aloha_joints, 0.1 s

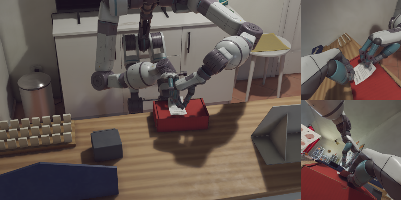R joints 42 13 -44 120 -57 -63 62, 705 6 883, 82 -8 -57, 56 -12 82, 0, tips 21 49 152, 29 63 154, 6 66 153. L joints 103 32 -70 82 104 -71 -51, 791 22 908, 0 -5 -100, 6 100 -5, 0, tips 21 -52 153, 31 -66 155, 6 -63 154. Torso joints 391. Base. Camera 2258 -397 1902, -83 15 -54, 18 98 0
[1.794, 0.562, -1.221, 1.425, 1.808, -1.236, -0.891, 0.00, 0.021, -0.052, 0.153, 0.031, -0.066, 0.155, 0.006, -0.063, 0.154, 0.736, 0.234, -0.769, 2.103, -0.990, -1.101, 1.089, 0.00, 0.021, 0.049, 0.152, 0.029, 0.063, 0.154, 0.006, 0.066, 0.153, 0.391, 0.000, 0.000, 0.000]

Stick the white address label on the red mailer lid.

[1.781, 0.547, -1.238, 1.436, 1.792, -1.203, -0.878, 0.00, 0.022, -0.054, 0.152, 0.030, -0.064, 0.155, 0.006, -0.064, 0.155, 0.737, 0.233, -0.768, 2.101, -0.989, -1.099, 1.092, 0.00, 0.022, 0.058, 0.149, 0.029, 0.055, 0.150, 0.006, 0.063, 0.152, 0.391, 0.000, 0.000, 0.000]
